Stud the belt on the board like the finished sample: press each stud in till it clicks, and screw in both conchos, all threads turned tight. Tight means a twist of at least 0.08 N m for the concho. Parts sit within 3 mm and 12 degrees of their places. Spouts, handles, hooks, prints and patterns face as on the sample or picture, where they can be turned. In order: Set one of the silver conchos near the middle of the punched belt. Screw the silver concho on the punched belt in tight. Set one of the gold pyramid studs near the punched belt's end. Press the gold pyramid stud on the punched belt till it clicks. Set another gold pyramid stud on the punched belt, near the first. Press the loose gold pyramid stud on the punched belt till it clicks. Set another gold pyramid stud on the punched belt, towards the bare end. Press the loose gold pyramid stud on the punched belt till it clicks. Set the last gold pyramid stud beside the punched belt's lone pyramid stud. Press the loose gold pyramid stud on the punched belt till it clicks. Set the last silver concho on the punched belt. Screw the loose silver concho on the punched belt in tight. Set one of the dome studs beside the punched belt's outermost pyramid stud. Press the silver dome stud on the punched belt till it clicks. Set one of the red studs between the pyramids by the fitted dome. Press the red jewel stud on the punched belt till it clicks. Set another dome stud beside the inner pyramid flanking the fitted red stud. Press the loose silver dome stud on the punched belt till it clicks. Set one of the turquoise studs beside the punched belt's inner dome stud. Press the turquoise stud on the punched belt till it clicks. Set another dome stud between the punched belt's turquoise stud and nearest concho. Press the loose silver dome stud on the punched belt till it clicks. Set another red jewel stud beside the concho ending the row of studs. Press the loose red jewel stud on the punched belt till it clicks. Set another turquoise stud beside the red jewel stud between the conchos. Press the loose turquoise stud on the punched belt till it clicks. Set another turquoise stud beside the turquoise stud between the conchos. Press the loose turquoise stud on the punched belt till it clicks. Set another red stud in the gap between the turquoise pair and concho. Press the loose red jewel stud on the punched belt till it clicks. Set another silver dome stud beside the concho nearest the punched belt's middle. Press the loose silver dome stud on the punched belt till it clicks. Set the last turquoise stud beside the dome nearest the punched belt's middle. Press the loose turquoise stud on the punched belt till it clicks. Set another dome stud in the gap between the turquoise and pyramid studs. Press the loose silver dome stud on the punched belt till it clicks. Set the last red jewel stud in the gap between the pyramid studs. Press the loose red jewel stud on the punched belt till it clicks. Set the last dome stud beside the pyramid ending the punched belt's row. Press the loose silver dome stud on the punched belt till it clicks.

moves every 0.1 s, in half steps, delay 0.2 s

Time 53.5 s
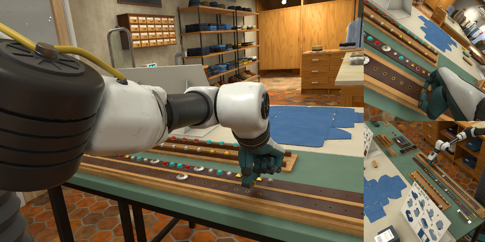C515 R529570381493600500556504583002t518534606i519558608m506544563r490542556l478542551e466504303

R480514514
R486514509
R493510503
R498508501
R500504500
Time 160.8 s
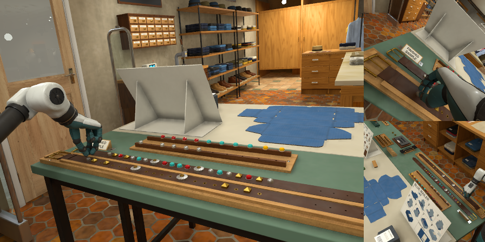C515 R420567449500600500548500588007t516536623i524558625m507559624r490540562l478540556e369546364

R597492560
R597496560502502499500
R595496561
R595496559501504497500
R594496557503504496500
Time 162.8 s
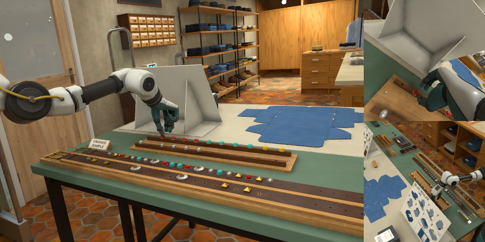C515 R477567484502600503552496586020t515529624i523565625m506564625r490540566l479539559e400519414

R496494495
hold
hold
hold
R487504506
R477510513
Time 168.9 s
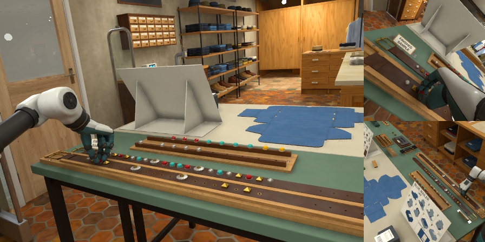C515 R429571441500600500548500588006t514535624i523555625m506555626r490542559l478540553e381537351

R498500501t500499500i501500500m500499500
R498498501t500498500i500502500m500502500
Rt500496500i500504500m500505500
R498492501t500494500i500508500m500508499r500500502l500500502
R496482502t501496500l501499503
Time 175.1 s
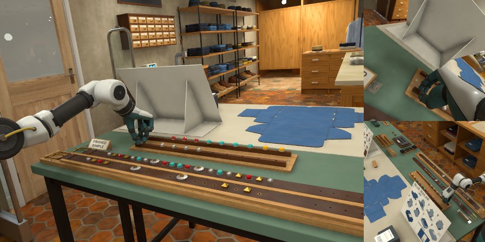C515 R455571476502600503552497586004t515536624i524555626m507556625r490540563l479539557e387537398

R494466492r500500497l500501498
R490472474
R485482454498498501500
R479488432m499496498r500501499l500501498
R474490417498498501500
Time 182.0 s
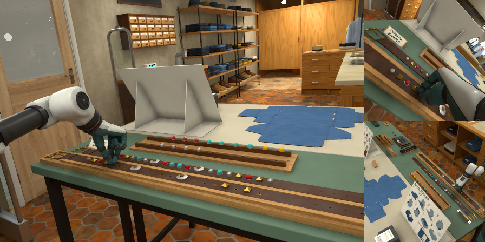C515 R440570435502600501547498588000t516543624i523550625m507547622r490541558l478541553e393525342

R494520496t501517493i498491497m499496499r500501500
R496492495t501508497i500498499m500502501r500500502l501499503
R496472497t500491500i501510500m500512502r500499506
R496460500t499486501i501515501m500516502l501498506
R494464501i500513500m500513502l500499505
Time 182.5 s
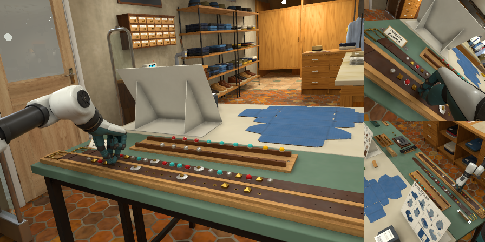C515 R440570434500600500547500588000t515543624i524550626m506550624r490541558l479541553e394523341

R494480501r500500502
Ri499502499r500500502l500500502
Rr500500502
Rr500500502
hold
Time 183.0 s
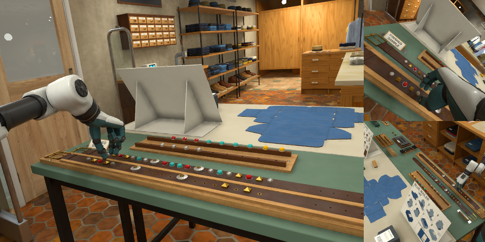C515 R439564434500600500547500588019t515530625i524564625m507564625r490540564l478539559e399516338

hold
B500499500
B500494500
B500488500
B500481500
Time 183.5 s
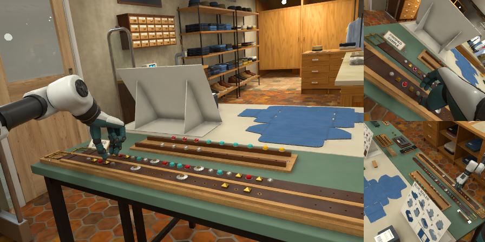C515 R440564434500600500547500588020t515529625i523564625m507564625r490540566l479539559e399516337

B500476500
B499470499
B499465499
B499460500
B500456500
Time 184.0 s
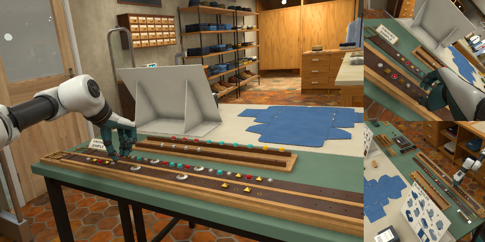C515 R450565427500600500547500588020t515529625i523564625m507564625r490540566l479539559e408515332

B500453500
B500451499
B499449499
B499448499
B499449500
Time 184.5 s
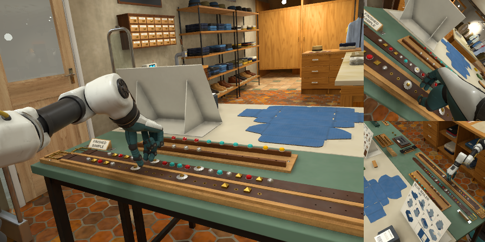C515 R470564415500600500548500588020t515529625i523564625m507564625r490540566l479539559e427516320

B499450500
B499452500
B500454499
B500457499
B500462499
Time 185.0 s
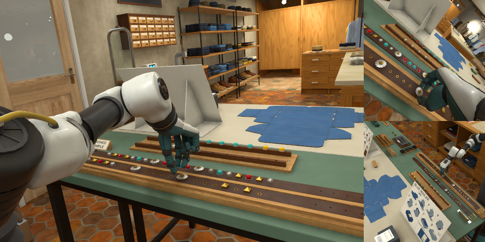C515 R491564401500600500548500588020t515529625i523564625m507564625r490540566l479539559e448516306

B499467500
B499472500
B500478500
B500484500
B500490500
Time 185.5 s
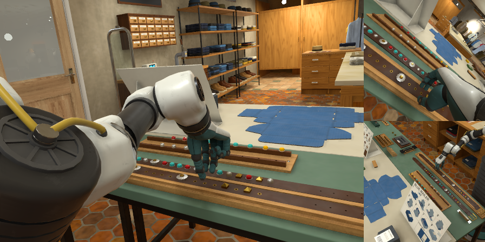C515 R506564391500600500548500588020t515529625i523564625m507564625r490540566l479539559e464516296

hold
hold
hold
hold
hold
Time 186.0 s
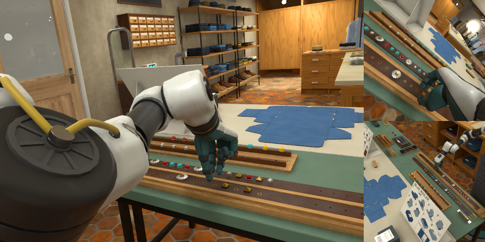C515 R509564389500600500548500588020t515529625i523564625m507564625r490540566l479539559e468516293

R516500519
R529500542502502499500
R543498568
R551498580501502497500
R557496588
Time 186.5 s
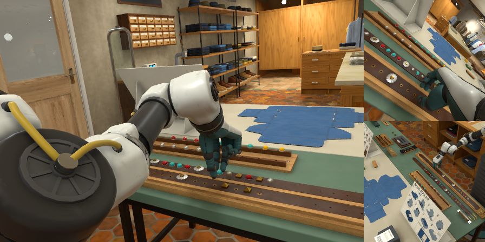C515 R513565394500600501549499587020t515529625i523564625m507564625r490540566l479539559e466522299

R557498588501502497500
R559496587502502499500
R558498585
R560496584501502497500
R557498583501504497500
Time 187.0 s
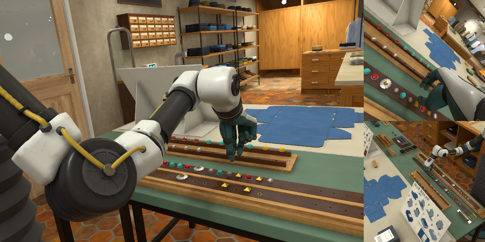C515 R527565415500600502549498587020t515529625i523564625m507564625r490540566l479539559e463535332

R557498583
R558502581
R551508571503504496500
R542512555
R524508531
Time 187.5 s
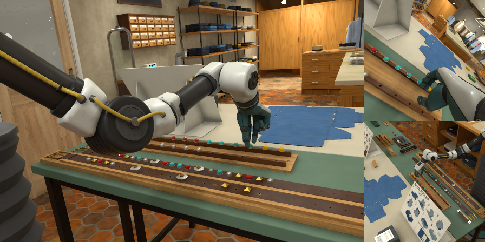C515 R542566436500600502550498586020t515529625i523564625m507564625r490540566l479539559e467526363

hold
hold
R498496496
hold
hold
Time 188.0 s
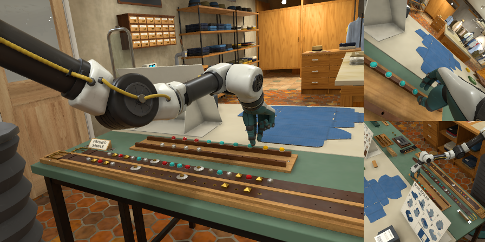C515 R546567442501600503552497586020t515529625i523564625m507564625r490540566l479539559e469517373

R486502507
R475508512
R474514510
R488512503
R497508499
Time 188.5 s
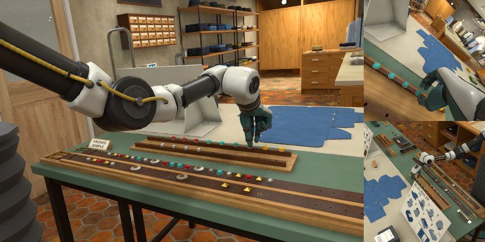C515 R544569444501600503552497585020t515529625i523564625m507564625r490540566l479539559e468518373

R499506498t500506500i500496500m500495500
R497502499
Rt500506500i500496500m500494500
R496496500t500501500i500496500m500494500
Ri500496500m500494500
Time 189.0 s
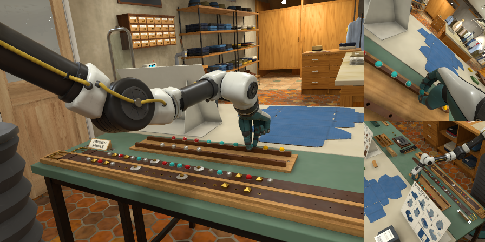C515 R543572444501600503552497585012t514533625i523561625m507560626r490540566l479539559e467519374

Ri500495500m500499499
Rt501503499i500498500m500498499
Rt501509498m500497499r500500499
R497496499r500500497l500500498
R497488499i499499499l501500497
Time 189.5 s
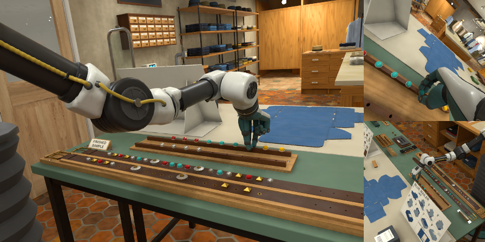C515 R543572444502600503552497585009t515533625i524557626m507556626r490540566l479539559e467519374

R497478499i499498499m499496498r500500497
R495468498t501506498r500500497l501501498
R488466494
R472472482
R452478465500498500500i500497499r500501499l500500499
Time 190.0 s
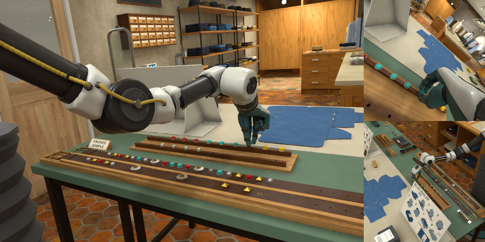C515 R543568444502600503552496585008t515534625i524558626m506556626r490540561l479540556e467519373

R432486446498496501500
R417490433t499507498i499496498r500501499l500500498
R408496427t499508498r499501498l500501498
R407498425498498501500
R407498425496496502500r500501498
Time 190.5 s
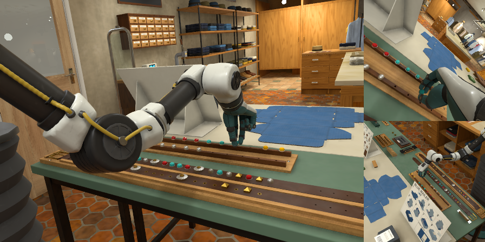C515 R529565433502600503551497586007t515534625i524558625m506556625r490541560l479540554e462532359

R406498427l500500499
R408496427
R408496427499498503500
R415496432497496504500
R427496444
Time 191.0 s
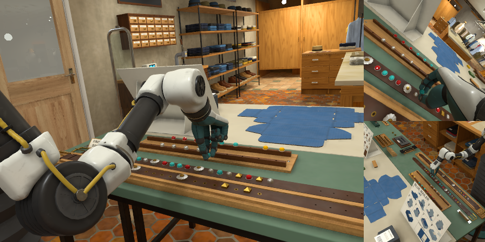C515 R507564414502600501549498587007t514535625i523558625m506556626r490542558l478541552e451542334

R455498466
hold
Rt500507498i500497499
R500498504t500506498m500497499r500500501l501500501
hold
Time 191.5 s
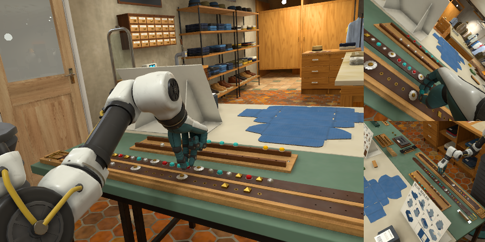C515 R495564404500600500548499588007t514535625i523558625m506556626r490542558l478541552e445543319

B500503500
Rr500500501l500500501 B500512500
B500526500
B500540500
B501551500
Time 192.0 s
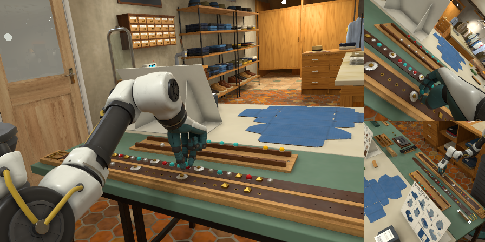C515 R493564406500600500548500588007t514534624i524558625m506556626r490542559l479541554e444543320

B501559500
B501563500
B500562500
B500559500
B500551500
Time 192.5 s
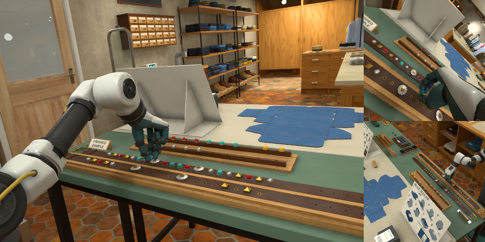C515 R468564422500600500548500588007t514534624i524558625m506556626r490542559l479541554e422543334

B501543500
B500530500
B500516500
hold
hold
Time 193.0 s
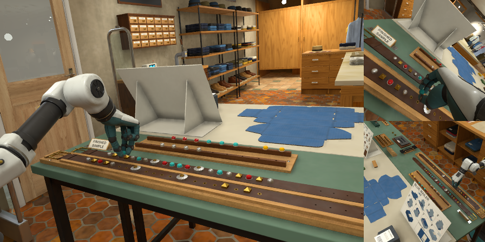C515 R449564434501600500548500588007t514534624i524558625m506556626r490542559l479541554e402543346

hold
hold
hold
hold
hold
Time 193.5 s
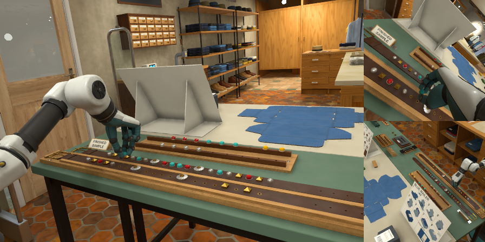C515 R451564433500600500548500588007t514534624i524558625m506556626r490542559l479541554e401543347

hold
hold
hold
R497498499
R495504494
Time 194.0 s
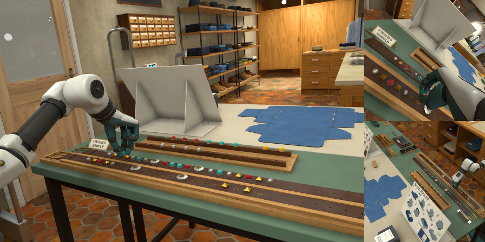C515 R450564433500600500548500588007t514534624i524558625m506556626r490542559l479541554e401543347

R491510486
R490512483
R493510486
R496506491500498500500
hold
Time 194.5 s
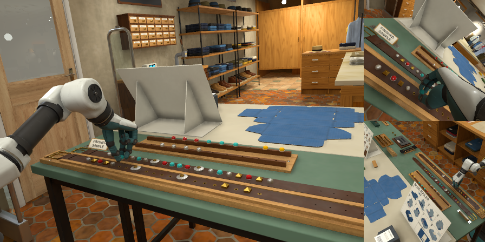C515 R449566430500600500548500588007t514534624i524558625m506556626r490542559l479541554e400542344

hold
R497496504
hold
R492502506
R484510512
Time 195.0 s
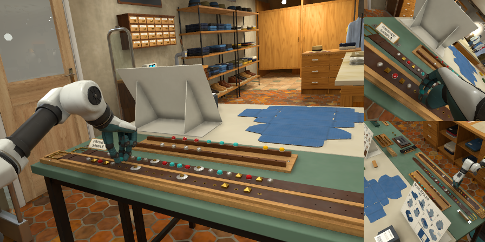C515 R449567430500600500547500588007t514534624i524558625m506556626r490542559l479541554e400542341

R480514514
R485514511
R495512504
R498508501
R500504500
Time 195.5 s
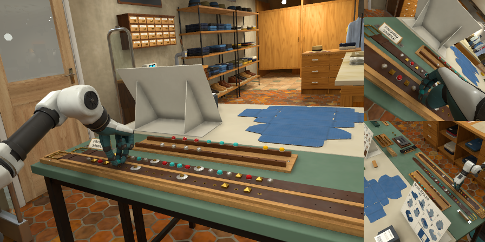C515 R446570432500600500547500588007t514534624i524558625m506556626r490542559l479541554e395545345

hold
hold
hold
Rt500503499i499499499m500498499
R498496501t500499500i500499500m500499500
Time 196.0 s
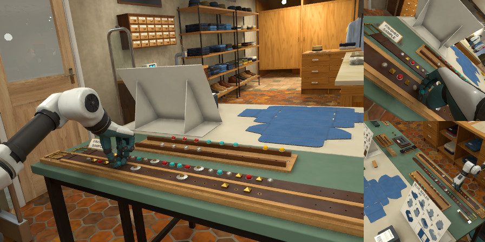C515 R446571431500600500547500588007t514534624i524557625m506556626r490542559l479541554e394545345

R498494501t500498500i500502500m500502500
R498492501t500496500i500504500m500505500
R498486501t500496500i500505500m500505500
R498480501t501507500i500497501m500494500r500498507l500498506
R496482502t501507500i500497501m500494500
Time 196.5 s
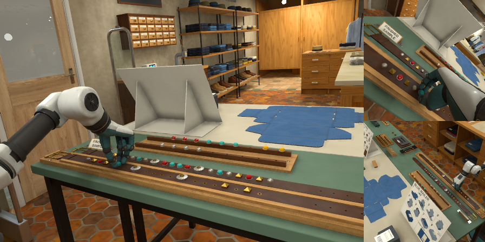C515 R446570431500600500547500588014t514531625i524560625m506559626r490542559l479541554e394545345

R496488502t501507500i500495500m500493499
R496496502t500506499i500494499m500495499
R498500501t500505500i500494500
R498502501t500505500i500495500m500498500
R498504501t500504499i499498499m500498499
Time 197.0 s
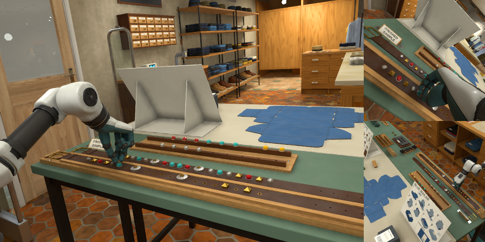C515 R446568431500600500547500588000t515539624i524555625m506551625r490540566l478539560e395544345

R498508501t501512496i498495498m500494497r500500498l501501498
R497514499t501512495i498495498r500500497l501501497
R496520500t500503499i500498500m500498500
R496526500498502501500t500510496i499496498m499497499r500500497l500500498
R496532500t501517493i498492497m499495498r500500497l500500498
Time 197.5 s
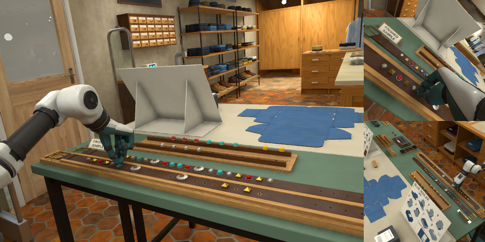C515 R446570431501600500547499588000t516543624i523551625m507548624r490540564l479540557e395545345

R497538499t502520491i498492496m499495497l500500498
R496538497t502519492m500493498r500500497l500501498
Rl500501498
Rr500500497l500501498
hold
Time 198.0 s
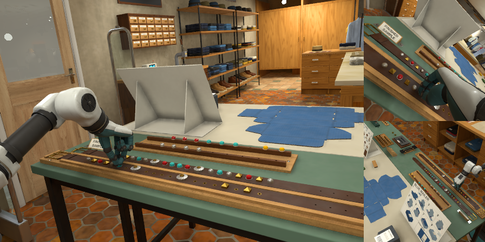C515 R446570431502600501548498588000t516543624i524551625m507545622r491540560l479540554e393545345

Rr499501498l500501498
R496520500t500517493i498493497m499497499r499501500l500500499
R496492500t500508497i499498499m499503501r500500503l501499502
R504474509t499492500i500508500m500513502r500502505l500499503
R521464525t498488501i501511501m500517503r500499506l500498506
R541468545502502499500i500510501r500499504
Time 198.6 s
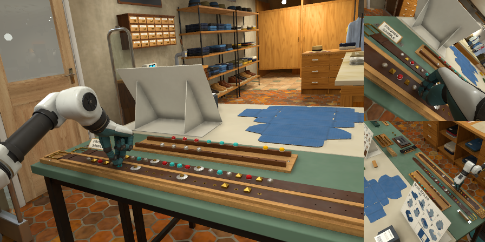C515 R445570431500600500548500588000t517543623i524552625m506545623r490541558l478541552e394545346

R559478563504504498500m500507501r500499503l501499504
R571488575r500500502
R576494577t500499500
R576498577501502497500r500500501
R576502577503504496500
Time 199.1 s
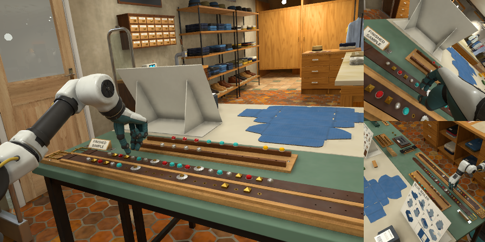C515 R457565442500600501549499587016t515531624i524563626m507563625r490540565l479539559e402544360

R570506573503504496500
R560510560503504496500
R542510542
R518504520
hold
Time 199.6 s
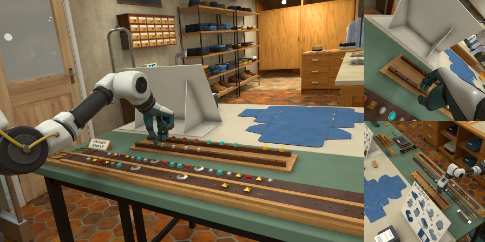C515 R475566460501600502551498586017t515531624i524563626m507563625r490540566l479539560e409538382

R496496497
hold
hold
hold
hold
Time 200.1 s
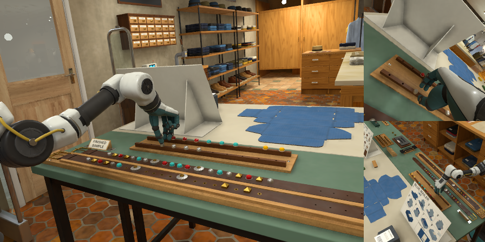C515 R478567463502600503552497586017t515531624i524563626m507563625r490540566l479539560e410537385

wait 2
R486502504
R478508510
R479514512
R489514505
R496512500
R499506498t500505500i500494500m500495500
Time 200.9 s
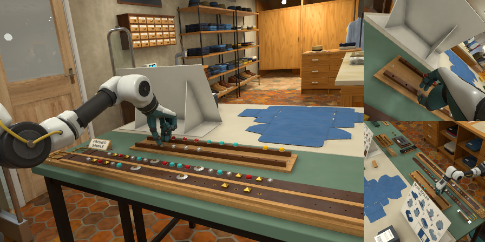C515 R475569465502600503552497586017t515531624i524563626m507563625r490540566l479539560e408538386

R499502498
R497500499t500505500i500493500m500494500
Rt500505500i500493500m500494500
Rt500499500i500493500m500499500
Rt500503499i499497499m500498499
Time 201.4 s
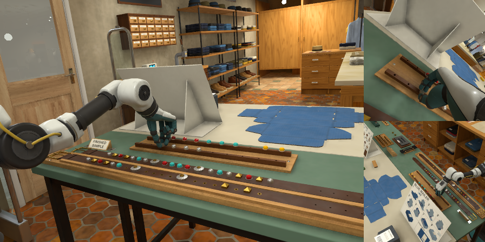C515 R475572465502600503552497586008t515535625i524557626m507558626r490540566l479539560e407538386

Rt501509497i499497498m499496498r500500498l500501498
Ri499499498m499496498r500500497l500500497
R497496499t502512497i500498498m500494498r500500497
R497488499t502510497i499496498m500495498r500500497l501500498
R497478499t501508498r500500497l501501498
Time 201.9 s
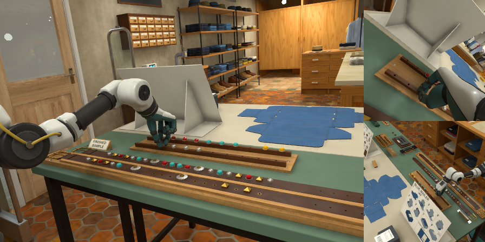C515 R475571465502600503552497586004t515536624i524554627m506556626r490540564l479539558e407538386

R496468497t500506499i499496499l500501498
R494466492r500501498
R483472473t500507498l500501499
R470480450499498503500
R455488424
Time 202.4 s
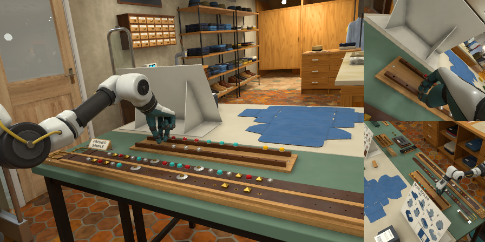C515 R475567464502600503552497586004t515536625i524554626m506556626r490540560l479540555e408538386

R449490407498498501500
R442496397496496502500t500508497
R442498397t500509497i499496498r500501499l500500499
R446502406
R452508419499496503500m500495498r499501498l500500499
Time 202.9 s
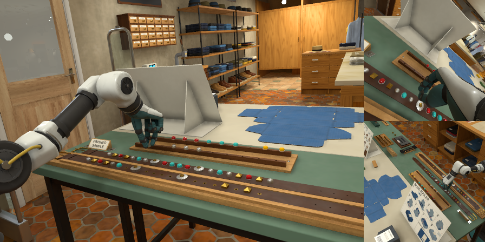C515 R465564446501600502550498586003t515536625i524554626m506556626r490541560l479541554e406542364

R462510438497496504500
R473510457496496502500
R486504480498498501500t500507498i499497499m500496498
Rr500500501
Rl501500501
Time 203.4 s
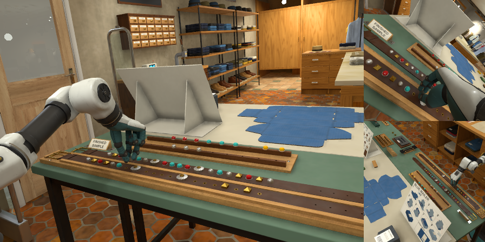C515 R454566427500600500548500588003t515537624i524553625m507556626r490542558l478541553e407537337

R499498503
hold
hold
R488506508
R479514512
R481518511
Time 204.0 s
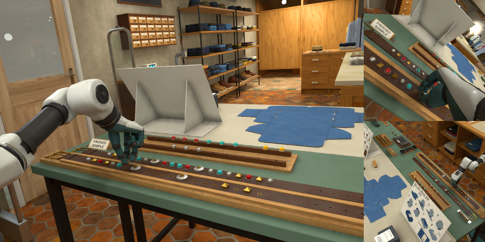C515 R454567426500600500548500588003t515536625i524554626m507556626r490542559l479541554e408536335

R492514506
R499510503
R498506501
R498502501
hold
